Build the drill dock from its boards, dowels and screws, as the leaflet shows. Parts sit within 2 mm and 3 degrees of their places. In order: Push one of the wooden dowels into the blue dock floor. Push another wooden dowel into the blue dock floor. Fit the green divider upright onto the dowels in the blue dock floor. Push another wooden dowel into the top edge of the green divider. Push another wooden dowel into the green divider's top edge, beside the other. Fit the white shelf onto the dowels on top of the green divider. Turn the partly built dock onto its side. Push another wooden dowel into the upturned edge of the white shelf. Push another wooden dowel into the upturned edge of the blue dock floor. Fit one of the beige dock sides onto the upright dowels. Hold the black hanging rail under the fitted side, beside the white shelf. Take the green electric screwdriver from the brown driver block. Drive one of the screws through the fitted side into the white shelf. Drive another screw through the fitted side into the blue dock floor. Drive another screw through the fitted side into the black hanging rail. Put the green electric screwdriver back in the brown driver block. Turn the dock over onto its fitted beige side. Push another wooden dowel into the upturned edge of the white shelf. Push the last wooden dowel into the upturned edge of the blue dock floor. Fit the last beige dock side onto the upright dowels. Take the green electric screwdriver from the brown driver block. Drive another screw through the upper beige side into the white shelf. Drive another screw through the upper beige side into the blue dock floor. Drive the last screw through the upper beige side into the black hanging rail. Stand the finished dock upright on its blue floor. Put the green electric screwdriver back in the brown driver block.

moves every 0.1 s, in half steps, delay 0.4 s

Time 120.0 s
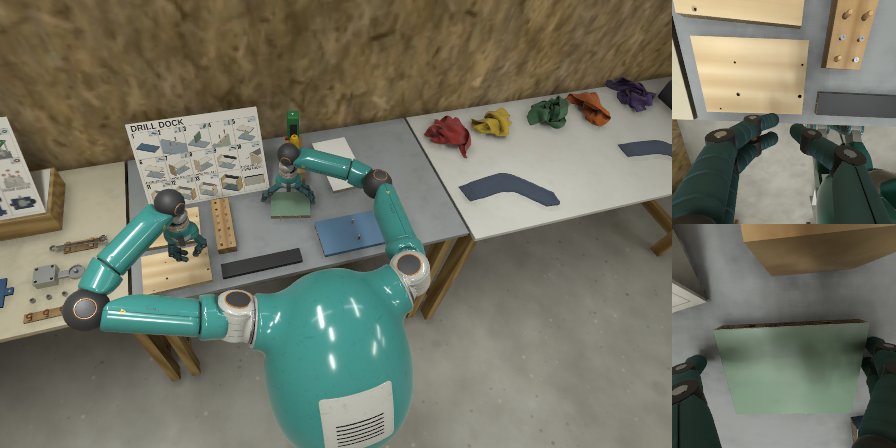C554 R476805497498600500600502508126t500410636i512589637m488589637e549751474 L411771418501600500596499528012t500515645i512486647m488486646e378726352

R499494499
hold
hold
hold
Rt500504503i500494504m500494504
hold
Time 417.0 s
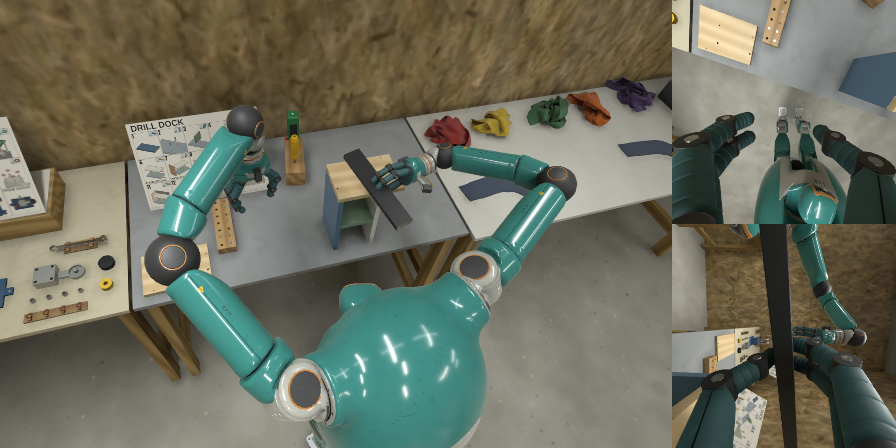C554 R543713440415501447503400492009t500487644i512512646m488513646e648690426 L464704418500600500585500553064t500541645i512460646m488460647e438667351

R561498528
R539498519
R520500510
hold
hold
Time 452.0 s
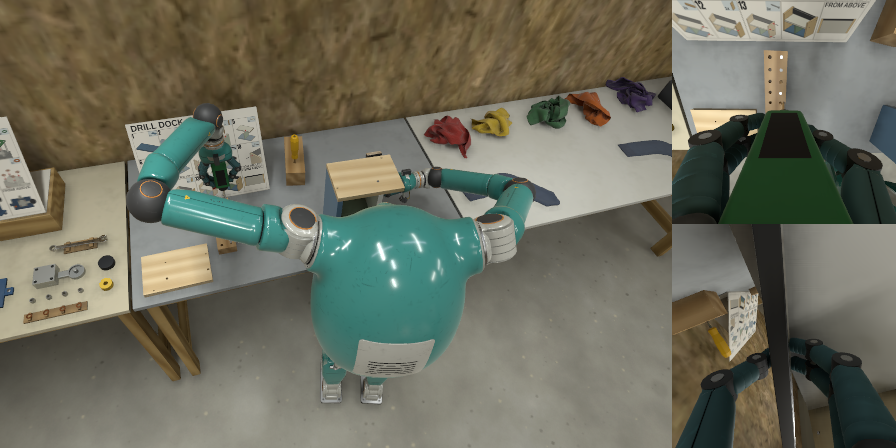C554 R549772491403498475524470408009t500486645i512511645m488512645e654738460 L428748468499600500597501526035t500526644i512474646m488475646e413683396

hold
hold
hold
L500500500500498500500
L501502499
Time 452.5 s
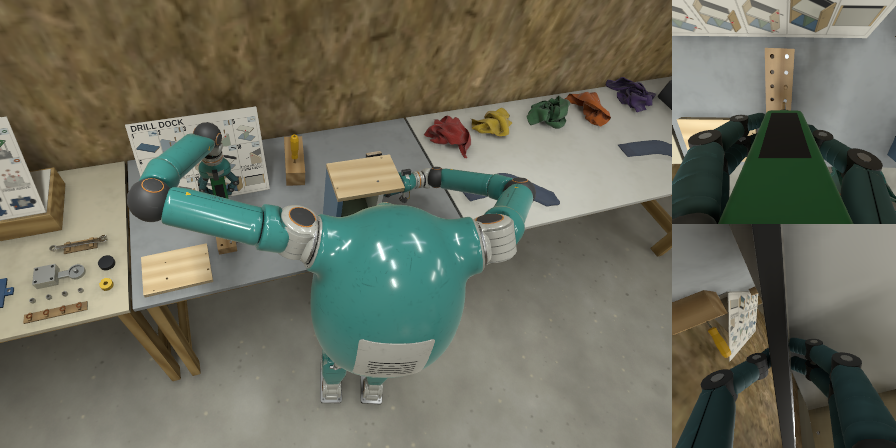C554 R549772491403498475524470408009t500486645i512511645m488512645e654738460 L426761469499600500597501526035t500526644i512474646m488475646e413684397

L501504499501498499500
L501506499501496499500
L500506497
L501506499
L501506499
L500506500
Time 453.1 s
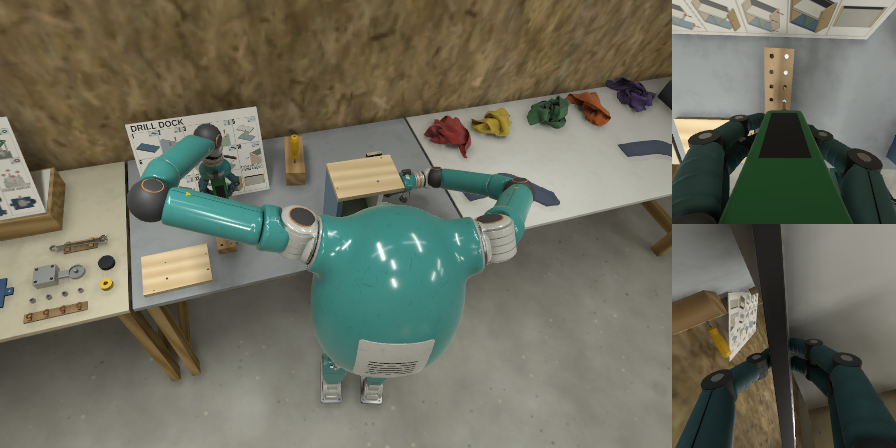C554 R549772491403498475524470408009t500486645i512511645m488512645e654738460 L427762469500600501596500527035t500526644i512474646m488475646e413684397

L500506500
L500504500
L501506499
L500506500499498499500
hold
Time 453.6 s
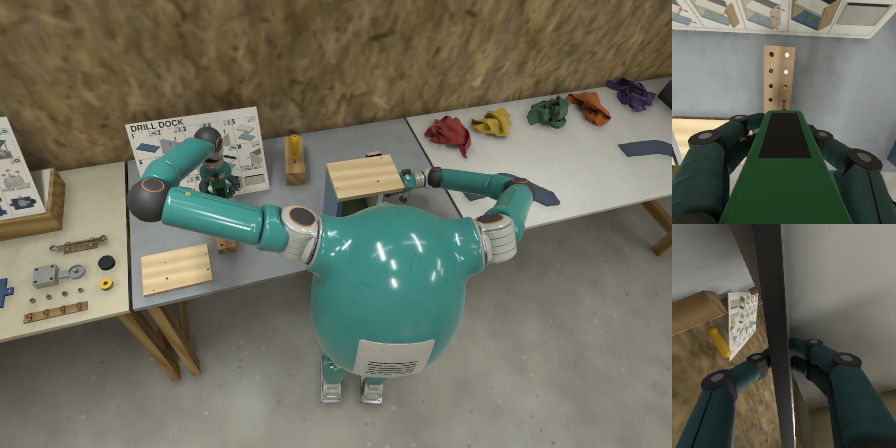C554 R549772491403498475524470408009t500486645i512511645m488512645e654738460 L427764468500600501596500528035t500526644i512474646m488475646e413685397

L499506499500500500500
hold
hold
hold
hold
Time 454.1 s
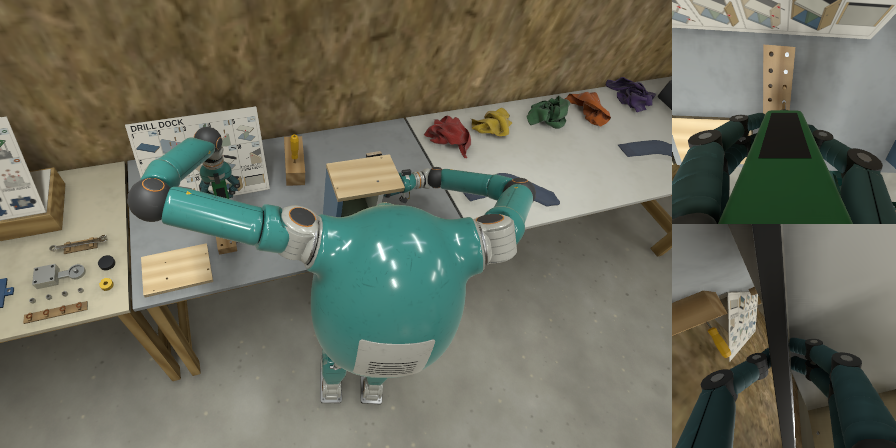C554 R549773491403498475524470408009t500486645i512511645m488512645e654739460 L427765468500600500596500529035t500526644i512474646m488475646e413685398

hold
hold
hold
hold
hold
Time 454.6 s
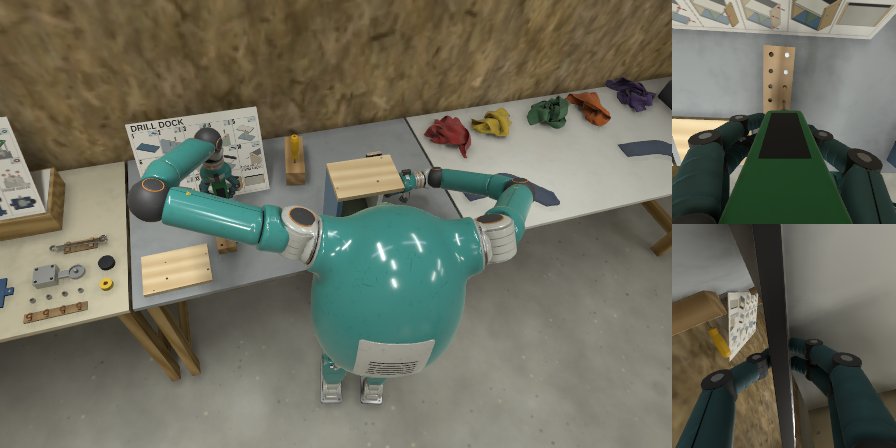C554 R549773491403498475524470408009t500486645i512511645m488512645e654738460 L427765468500600501596500529035t500526644i512474646m488475646e413685398

hold
hold
hold
hold
hold
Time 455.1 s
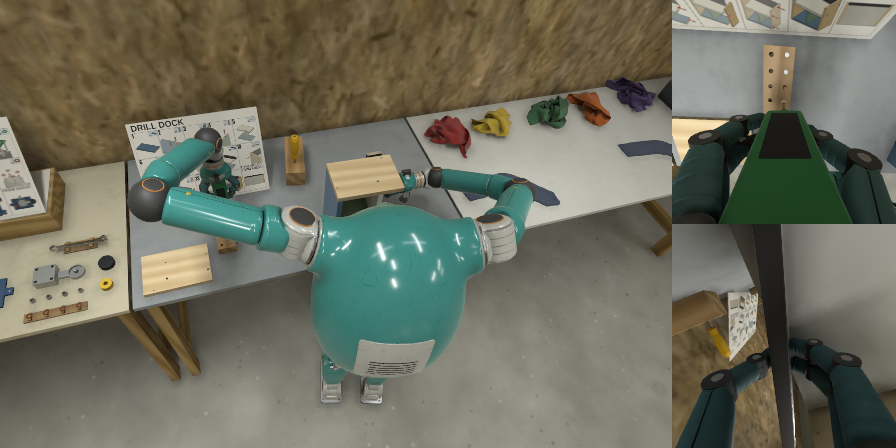C554 R549773491403498475524470408009t500486645i512511645m488512645e654738460 L427765468500600501596500529035t500526644i512474646m488475646e413685398

hold
hold
hold
hold
L500490500
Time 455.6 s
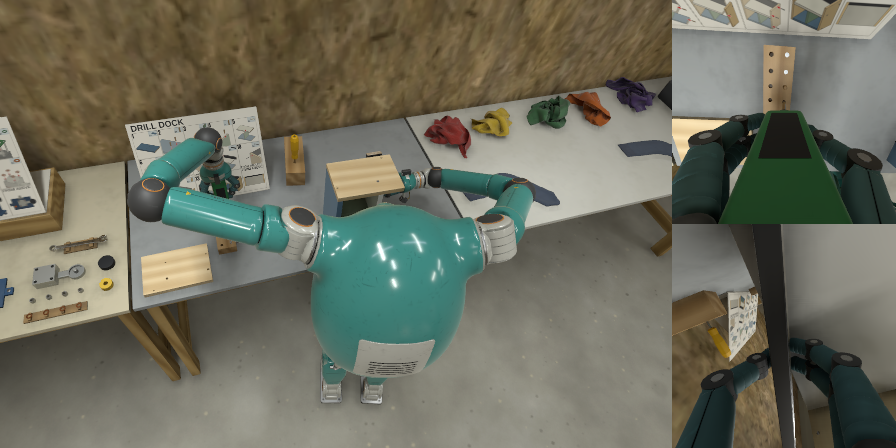C554 R549773491403498475524470408009t500486645i512511645m488512645e654738460 L427765468500600501596500529035t500526644i512474646m488475646e413685398

L500476500
L503456500
L508440500501500499500
L523422499501500496500
L539410495501498493500
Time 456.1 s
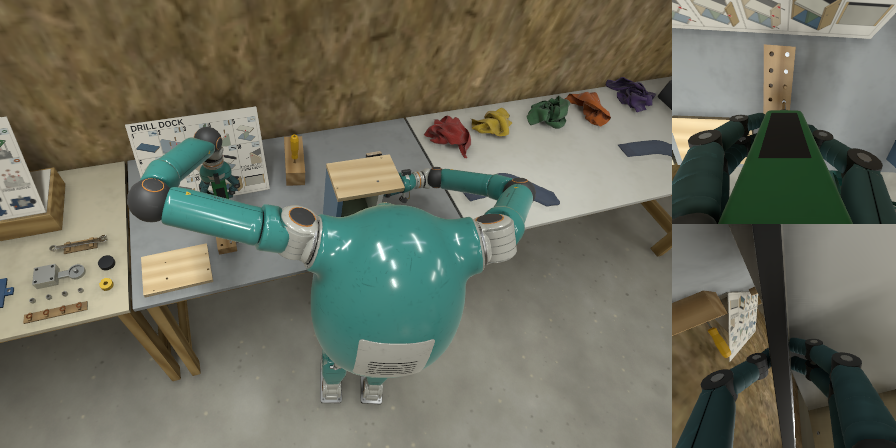C554 R549773491403498475524470408009t500486645i512511645m488512645e654739460 L427764468500600500596500529035t500526644i512474646m488475646e413685398

L555406493501498493500
L565410494502498491500
L572414492501498490500
L575418492501498490500
L580422491501498490500
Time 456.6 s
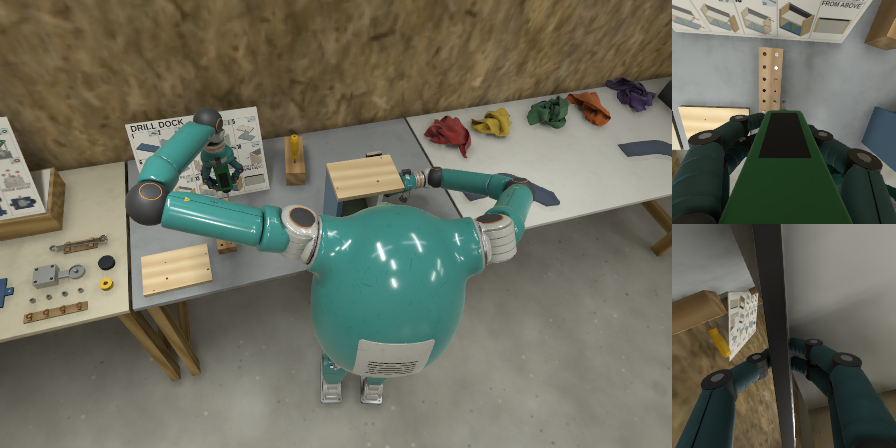C554 R549772491403498475524470408009t500486645i512511645m488512645e654738460 L433744467504600502595496530035t500526644i512474646m488475646e413683394

L583424491500498492500
L585426492498500493500
L586430491498502493500
Ri500466480 L589432491498502493500e516480563
L592434491e524472570
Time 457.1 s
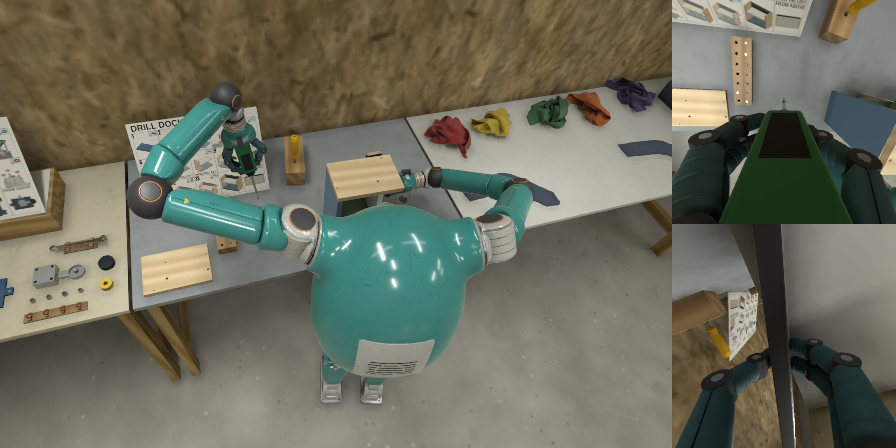C554 R549772491403498475524470408009t500486645i512511645m488512645e654738460 L454722465512599504594487531035t500526644i512474646m488475646e414681397

L594438491497502497500e532466575
L596444492496502502500
L599448492496502504500
L602452492498502509500
L606460487499502513500
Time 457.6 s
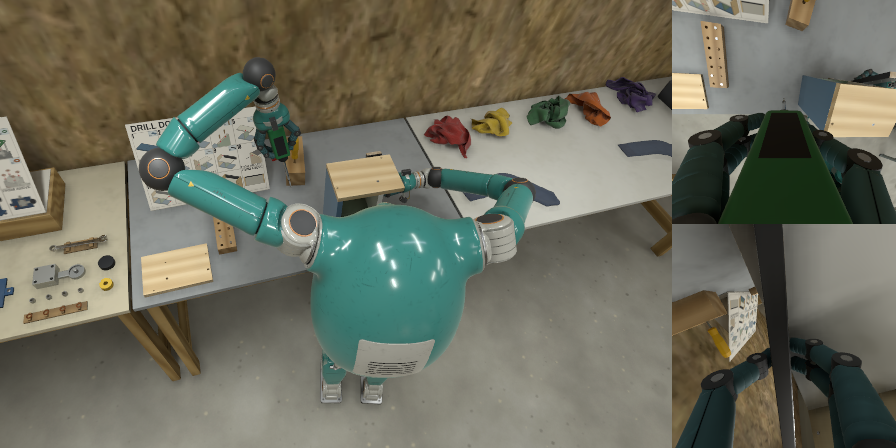C554 R549773491403498475524470408009t500486644i512512646m488512645e654738460 L479703462517599503594483530035t500526644i512474646m488475646e417676413

L604470489499502516500e592440569
L583488491501500514500e579454549
L558504493502500510500e557476535
L531516495502500507500e531490520
L513526498e510500509
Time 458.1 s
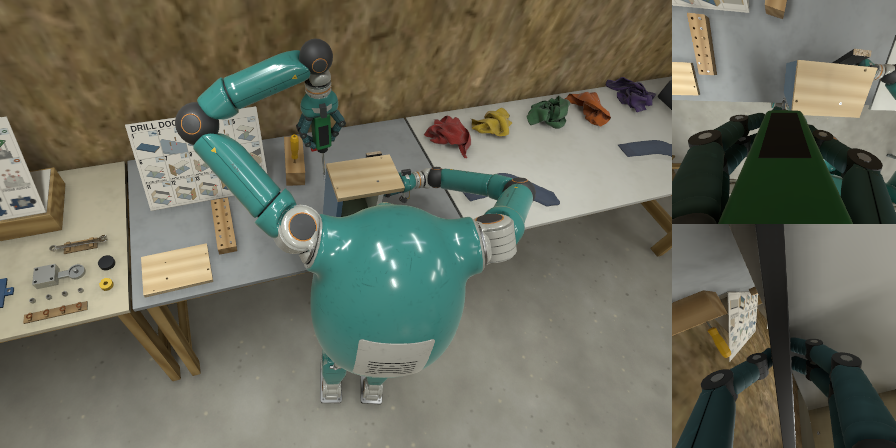C554 R549773491403498475524470408009t500486644i512512646m488512645e654738460 L506691459508600500596492528035t500526644i512474646m488475646e434664436

L504518501
L500504500
hold
hold
hold
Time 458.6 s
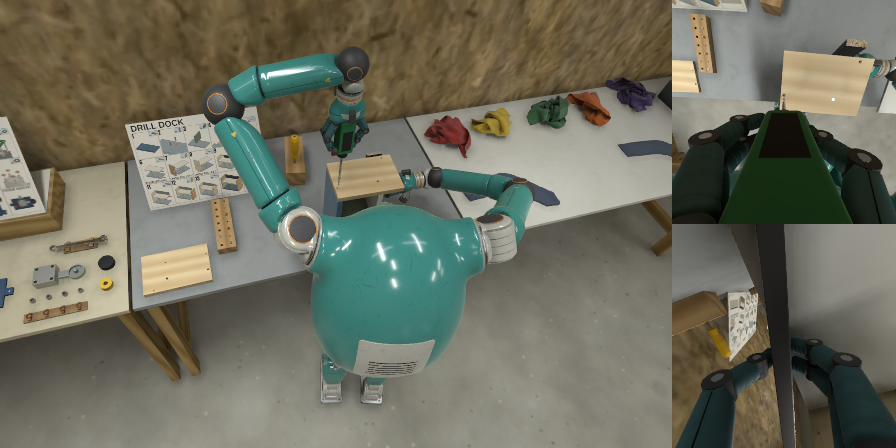C554 R549773491403498475524470408009t500486644i512512646m488512645e654738459 L518694457500600500596500529035t500526644i512474646m488475646e448658445

L499500501
L497504503
L499510504
L499512504
L499514501
L499514499
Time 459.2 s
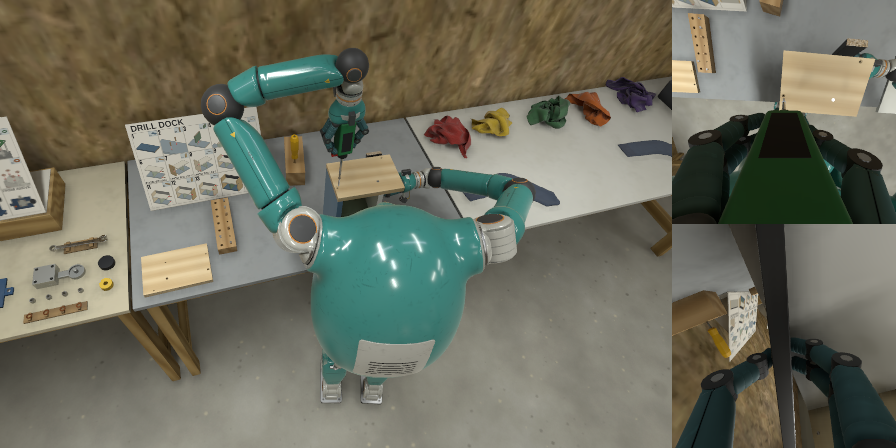C554 R549773491403498475524470408009t500486644i512512646m488512645e654738459 L518694458500600501596499529035t500526644i512474646m488475646e447658445

L500512500
L500508500
L500506500
L500504500
L500502500
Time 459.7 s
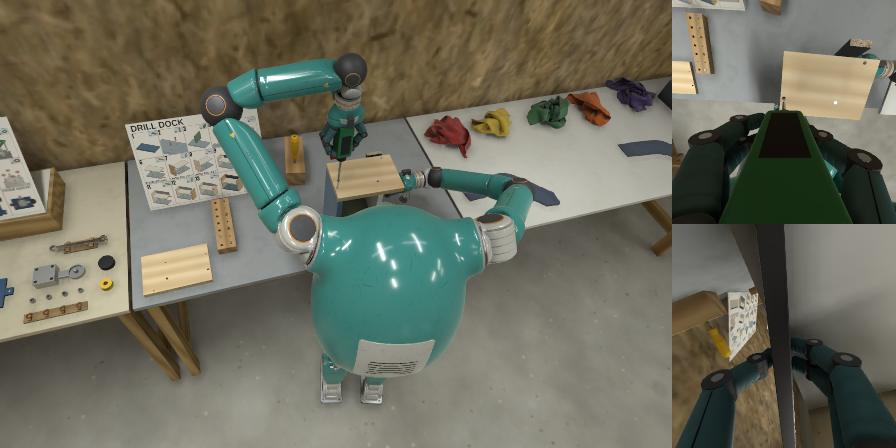C554 R549773491403498475524470408009t500486644i512512646m488512645e654738460 L517698458500600500596500529035t500526644i512474646m488475646e446660446

hold
hold
hold
L500504500
L500510500
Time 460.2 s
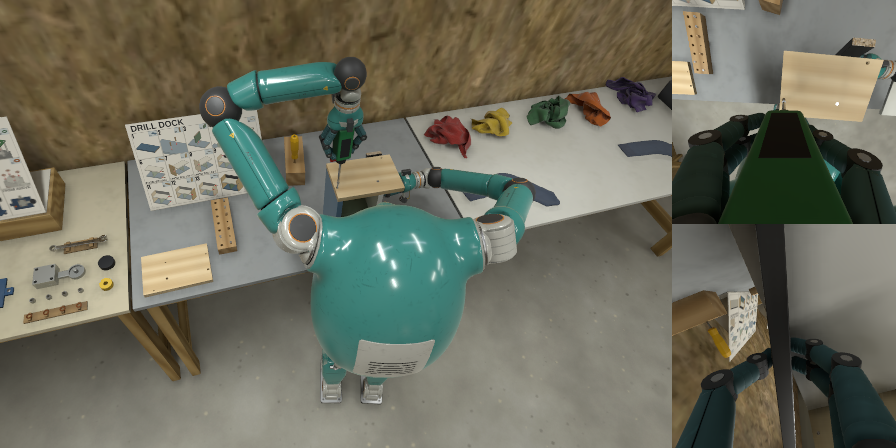C554 R549773491403498475524470408009t500486644i512512646m488512645e654738459 L517700459500600501596500529035t500526644i512474646m488475646e446660446

L500512500
L501510499
L501514499
L500520500500502500500
L500524500
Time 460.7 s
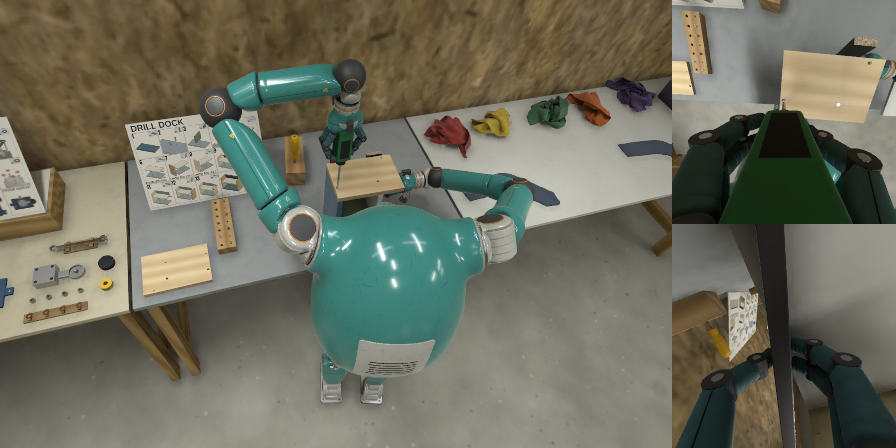C554 R549773491403498475524470408009t500486644i512512646m488512645e654738459 L517702459500600500596499529035t500526644i512474646m488475646e446661446

L499526501
L499528501
hold
hold
Rt500539472i500465478m500469482
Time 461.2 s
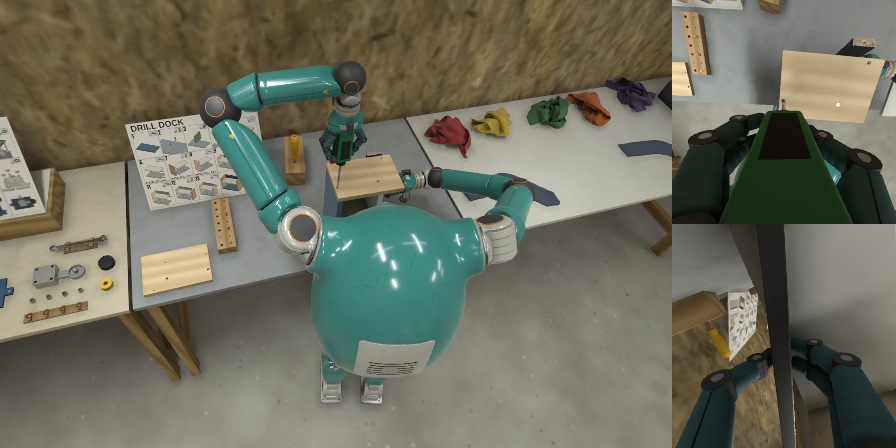C554 R549773491403498475524470408009t500486644i512512646m488512645e654738459 L518702458501600502596499529035t500526644i512474646m488475646e445661446

L500526500
L500526500
L500526500
L500528500
hold
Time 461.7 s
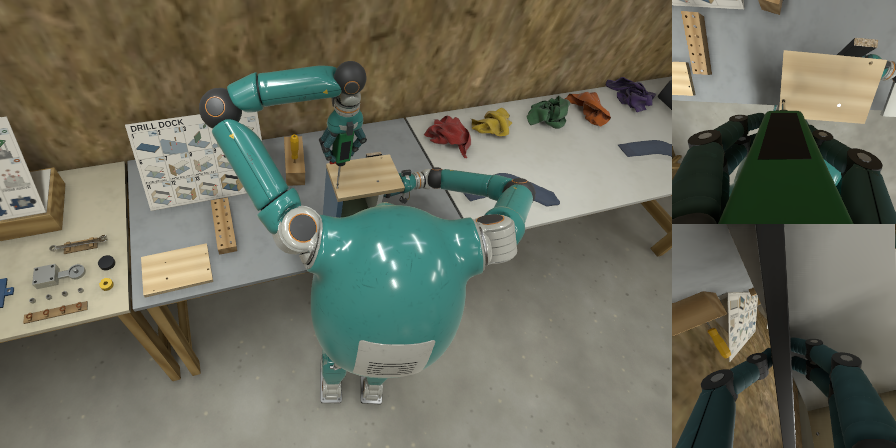C554 R549773491403498475524470408009t500486644i512512646m488512645e654739459 L517702458500600501596500529035t500526644i512474646m488475646e445661446

hold
hold
L500528500
hold
hold
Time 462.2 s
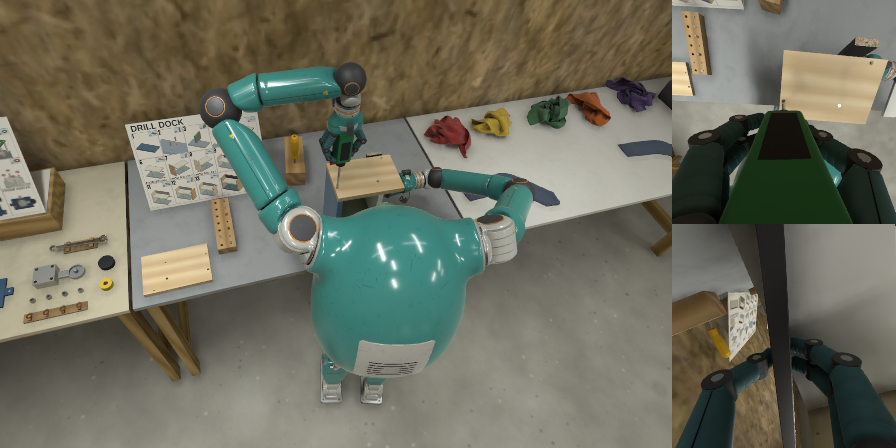C554 R549773491403498475524470408009t500486644i512512646m488512645e654738459 L517703458500600501596500529035t500526644i512474646m488475646e445662446

L499528501
hold
hold
L500528500
L500528500
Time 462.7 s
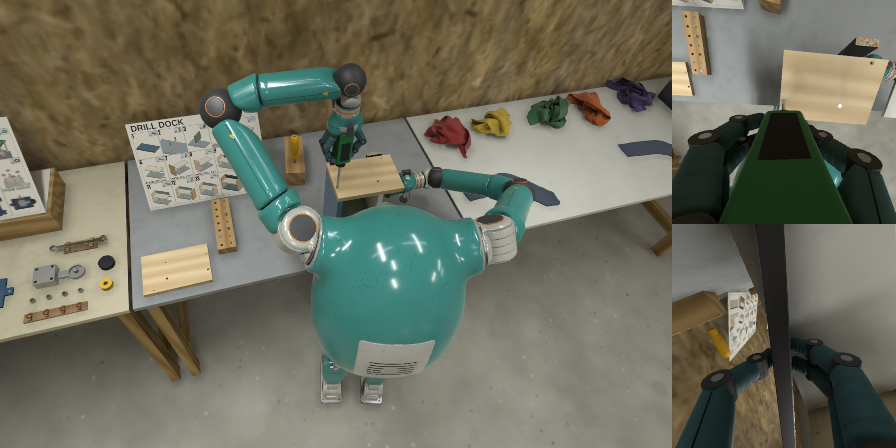C554 R549773491403498475524470408009t500486644i512512646m488512645e654738459 L517703458500600502596500529035t500526644i512474646m488475646e445662447

hold
L499528501
L499528501
hold
L500528500
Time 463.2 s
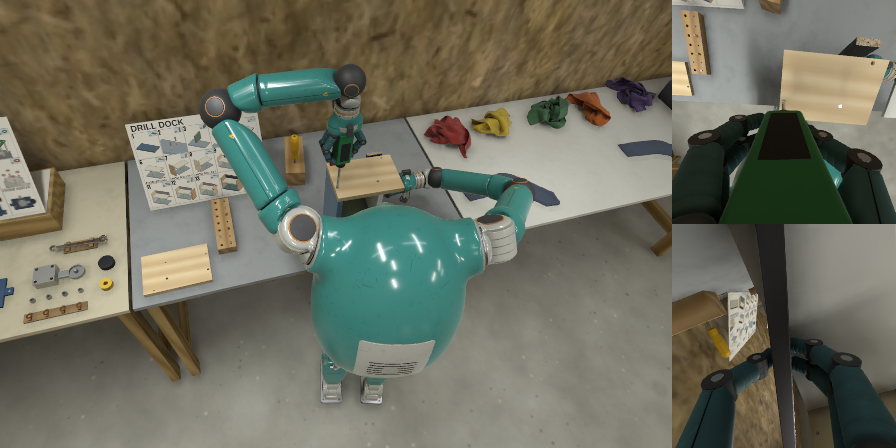C554 R549773491403498475524470408009t500486644i512512646m488512645e654738459 L517704458500600502596499529035t500526644i512474646m488475646e445662447

L500530500
hold
hold
hold
L499528501
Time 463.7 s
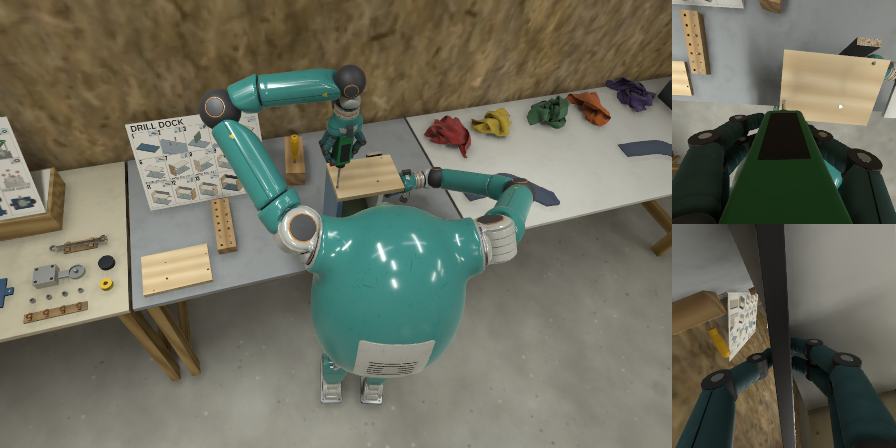C554 R549772491403498475524470408009t500486644i512512646m488512645e654738459 L517704458500600502596499529035t500526644i512474646m488475646e445662447

L499528501
L499530501
hold
hold
hold
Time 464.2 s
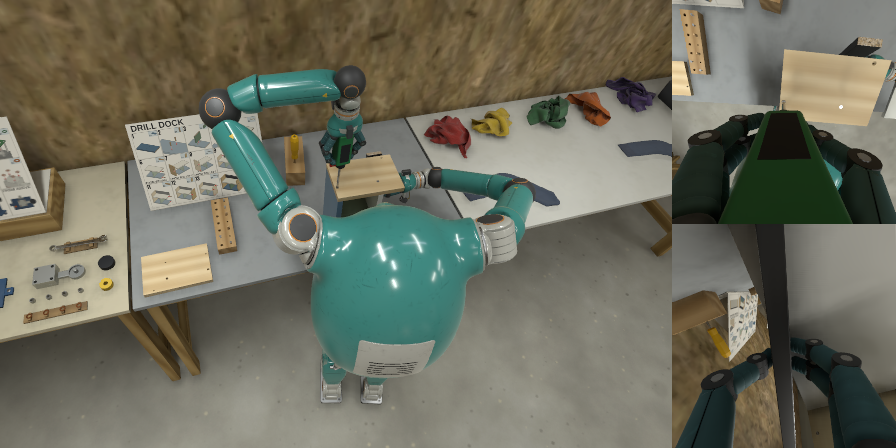C554 R549772491403498475524470408009t500486644i512512646m488512645e654738459 L517705458500600502596499529035t500526644i512474646m488475646e445662447

L500528500
L500528500
hold
L500530503
hold
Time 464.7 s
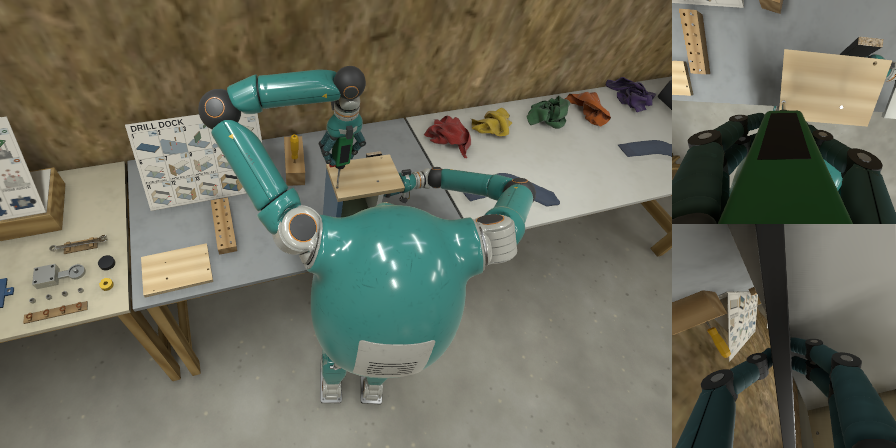C554 R549772491403498475524470408009t500486644i512512646m488512645e654738459 L517705458500600502596499530035t500526644i512474646m488475646e445662447

hold
hold
L500528500
L500528500
hold
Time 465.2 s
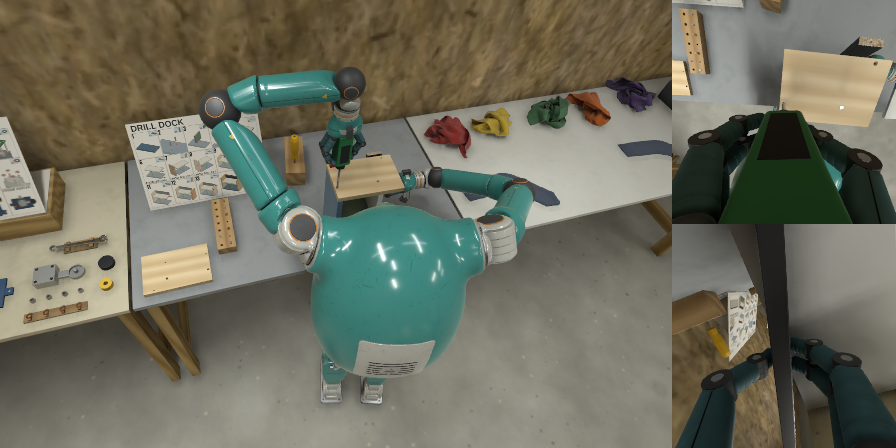C554 R549772491403498475524470408009t500486644i512512646m488512645e654738459 L517706458500600502595499530035t500526644i512474646m488475646e445663447

hold
hold
L499528501
hold
L500530500
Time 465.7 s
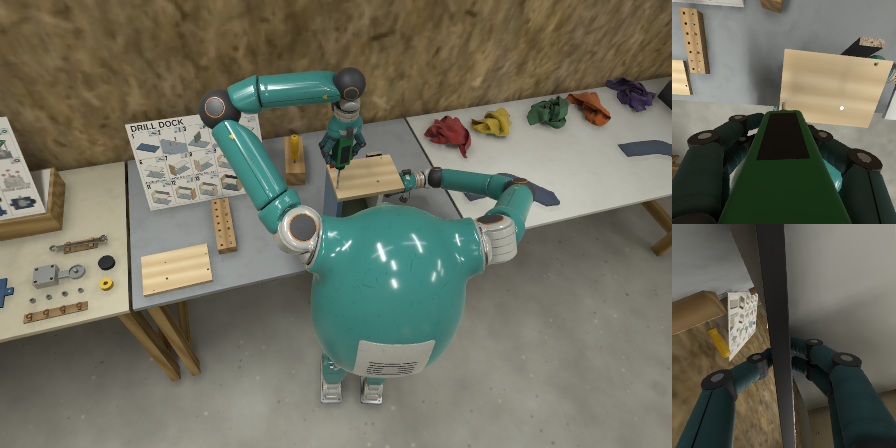C554 R549772491403498475524470408009t500486644i512512646m488512645e654738459 L517706458500600502595499530035t500526644i512473646m488475646e445663447

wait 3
R505502507496500499500 L499506501
R509502508493500499500 L499482501
R507500507496500499500 L493468499
R504498501499500499500 L483466498
L463494499
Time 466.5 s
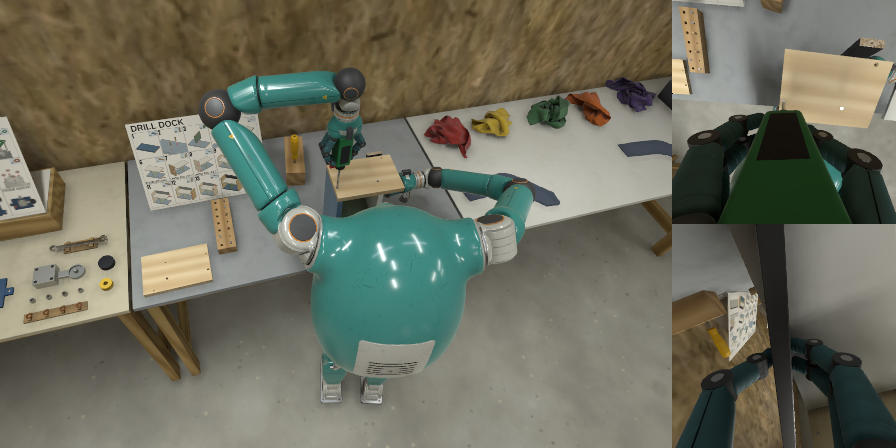C554 R549772491403498475524470408009t500486644i512512646m488512645e654738459 L517706458500600502595499531035t500526644i512473646m488475646e445663447

L443524500499500499500
L423546499500500497500
L411556498500500497500
R499502499 L405560498498500496500
L405560498498500496500
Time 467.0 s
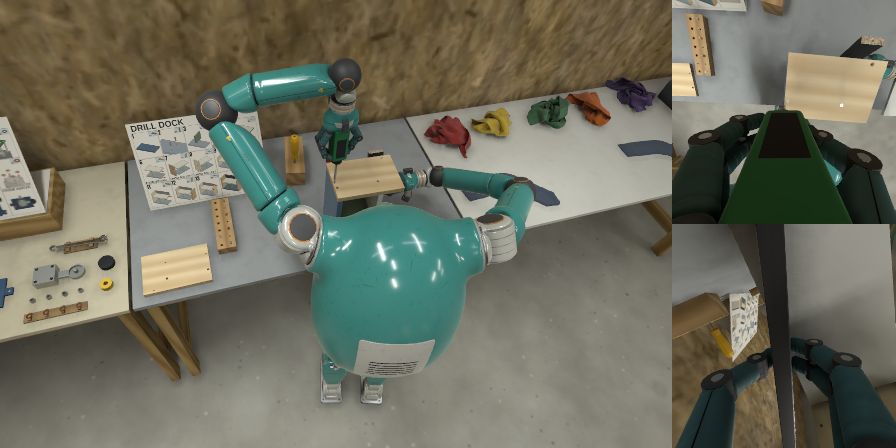C554 R551772492403498475524467409009t500486644i512512646m488512645e654738460 L513701458500600501596499528035t500526644i512474646m488475646e442663444

L406558497501500496500
L406558497501500493500
L406558494501500493500
L406558491503500494500
L409558485
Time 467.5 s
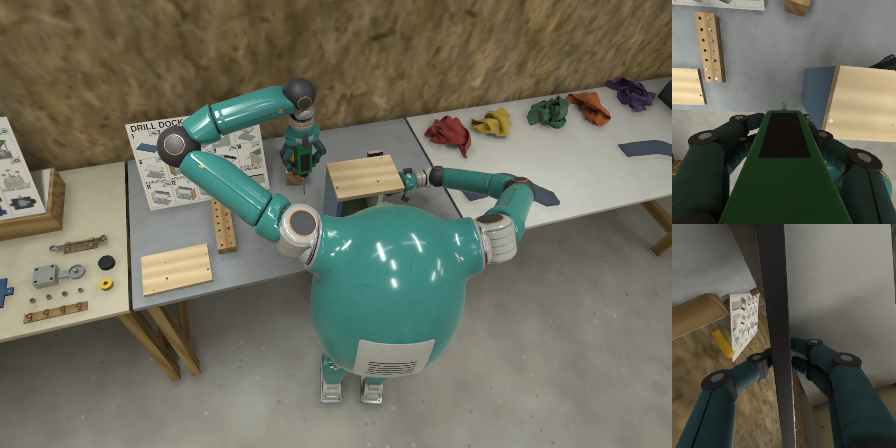C554 R550772492403498475524467409009t500486644i512512646m488512645e654738460 L489716458504600501596496528035t500526644i512474646m488475646e422675425

L408558480e500508404
L411560477500500503500
L414560474500502506500
L415560469498504511500
L419560470496504513500
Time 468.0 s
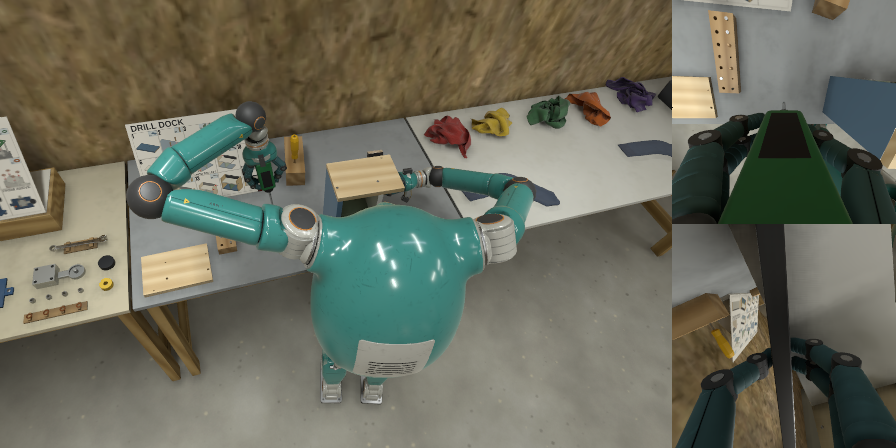C554 R550773492403498475524467409009t500486644i512512646m488512645e654738460 L463733456510599503595490528035t500526644i512474646m488475646e414681394

L438556479496502510500
L458552487497502506500
L480546493
L494536497499500501500e495506509
L501520499499500501500
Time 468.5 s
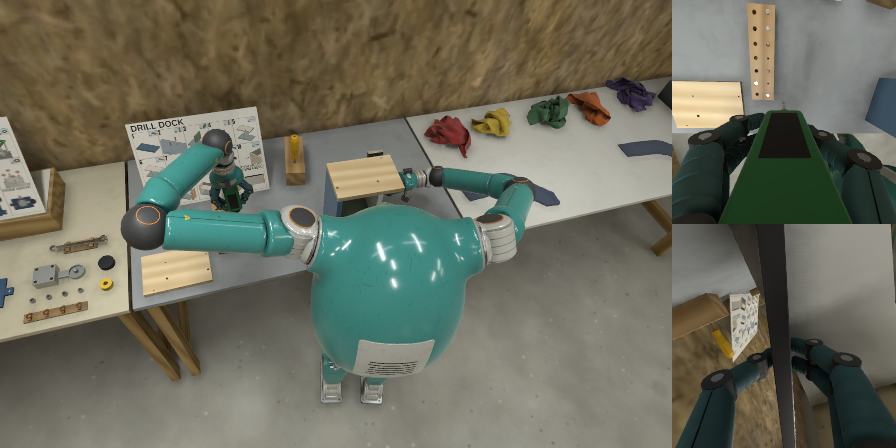C554 R550773492403498475524467409009t500486644i512512646m488512645e654738460 L439750449503600501596497526035t500526644i512474646m488475646e416681377

hold
hold
Rt500539473i500464477m500469481 L500498500
hold
hold
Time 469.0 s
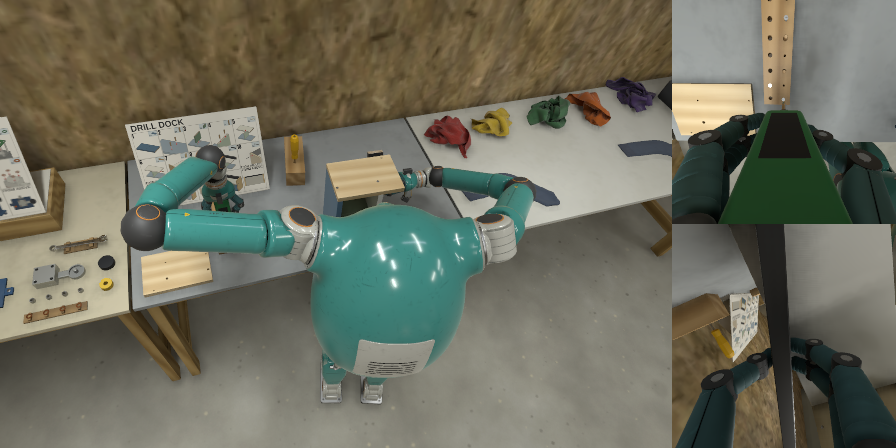C554 R550773492403498475524467409009t500486644i512512646m488512645e654738460 L433761447500600500597500525035t500526644i512474646m488475646e416681377

hold
L500500500
L500504500500498500500
L500506500501496501500
L499506499
L499506499500498500500
L500508500501496499500
L500508500
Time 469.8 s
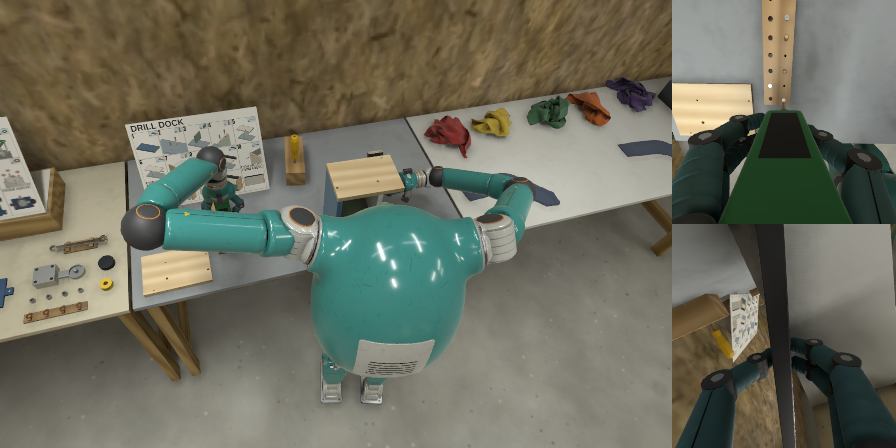C554 R550773492403498475524467409009t500486644i512512646m488512645e654738460 L433762447500600500596500526035t500526644i512474646m488475646e416681377

L501506499
L500506500
L500506500
hold
L500508500
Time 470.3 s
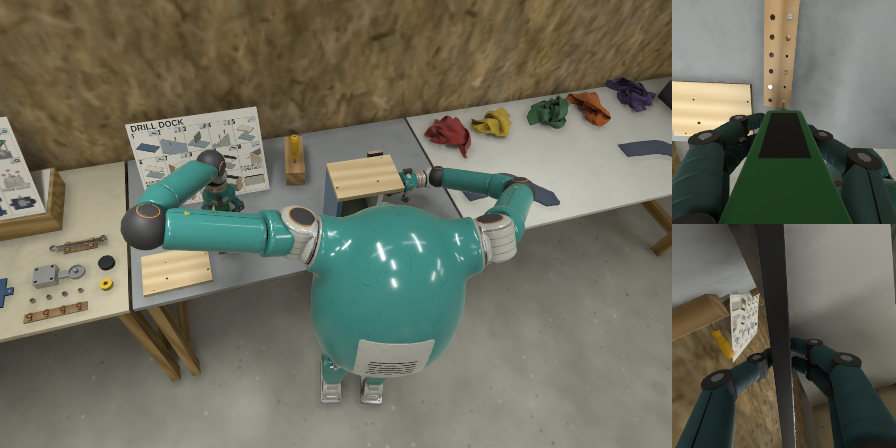C554 R550773492403498475524467409009t500486644i512512646m488512645e654738460 L432764447500600501596499529035t500526644i512474646m488475646e416681377

hold
hold
hold
hold
hold
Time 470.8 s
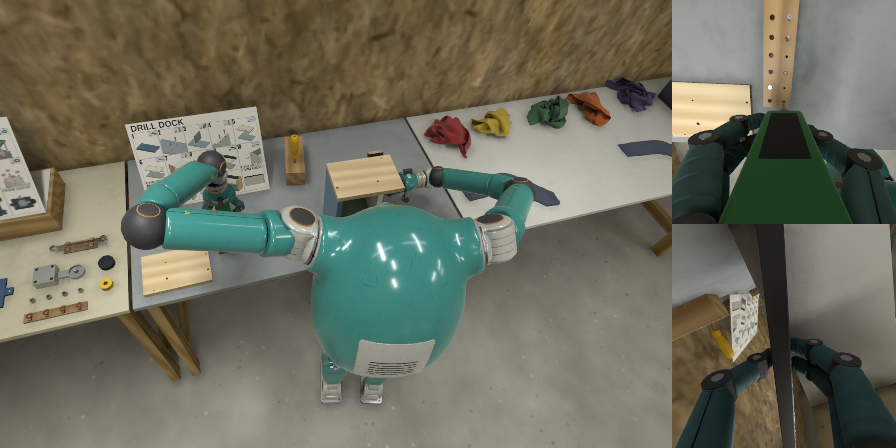C554 R550773492403498475524467409009t500486644i512512646m488512645e654738460 L433765447500600501596500529035t500526644i512474646m488475646e416681378

hold
hold
hold
hold
hold
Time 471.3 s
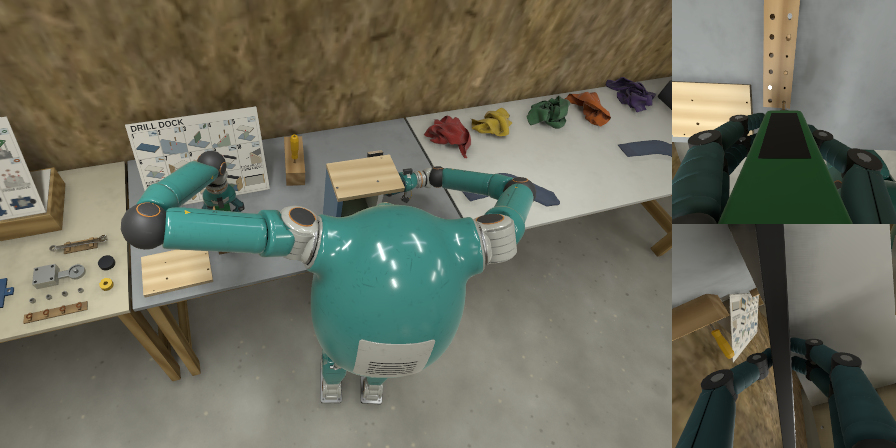C554 R550773492403498475524467409009t500486644i512512646m488512645e654738460 L433765447500600501596500529035t500526644i512474646m488475646e416681378

hold
hold
hold
hold
hold
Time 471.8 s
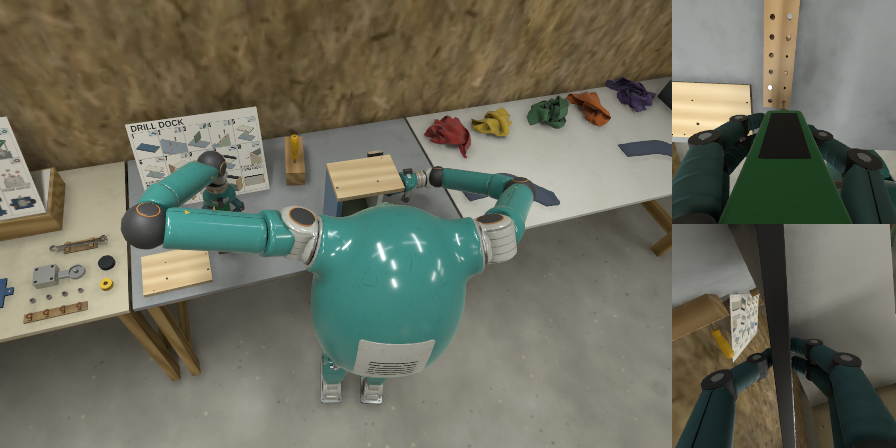C554 R550773492403498475524467409009t500486644i512512646m488512645e654738460 L433765447500600501596500529035t500526644i512474646m488475646e416681378

hold
hold
hold
hold
L500492497
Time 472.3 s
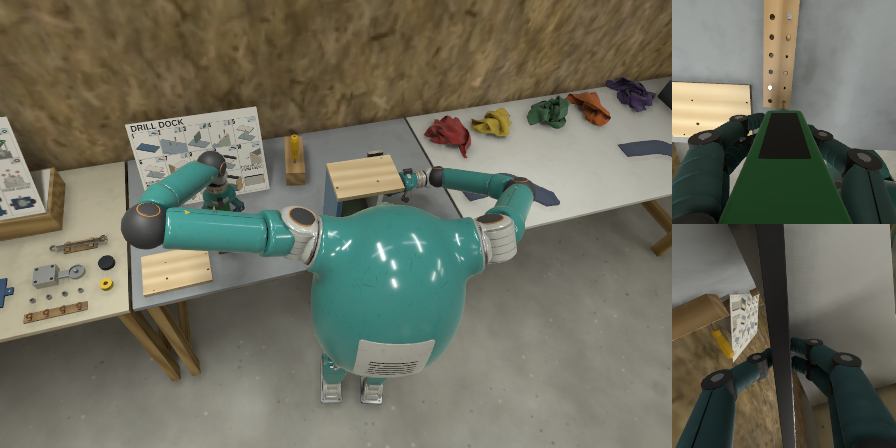C554 R550773492403498475524467409009t500486644i512512646m488512645e654738460 L433765447500600501596500529035t500526644i512474646m488475646e416681378

L501478499
L502460504
L508448509
L524446530
L541446553
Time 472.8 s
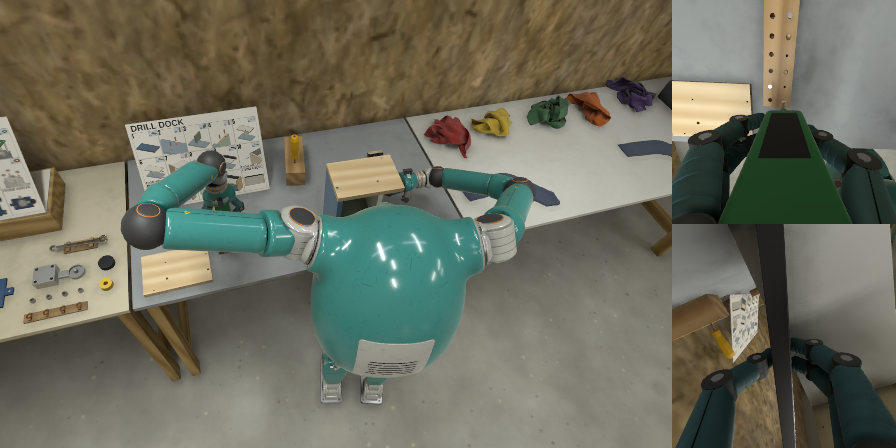C554 R550773492403498475524467409009t500486644i512512646m488512645e654738460 L433764446500600501596500529035t500526644i512474646m488475646e416681378

L555446565
L562442569499500501500
L565438566
L566434562
L567432557
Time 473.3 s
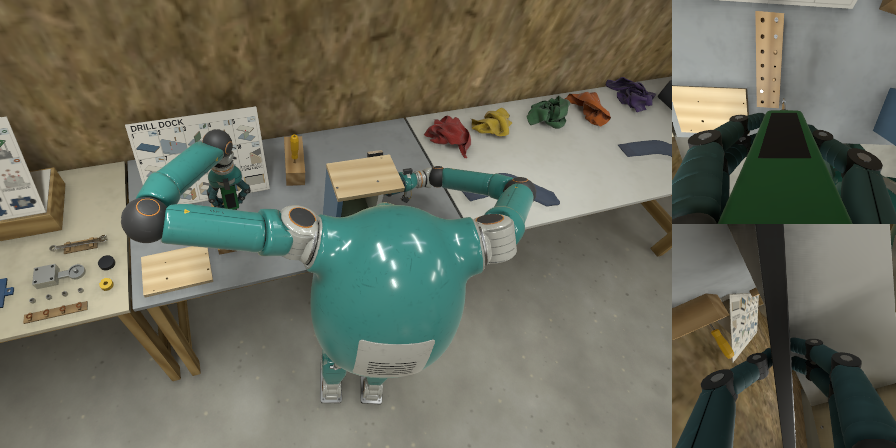C554 R550773492403498475524467409009t500486644i512512646m488512645e654738460 L439750455500600501596499529035t500526644i512474646m488475646e415681382

L568430553
L571428550e526484593
L573428547e533476586
L576428541
L577430537
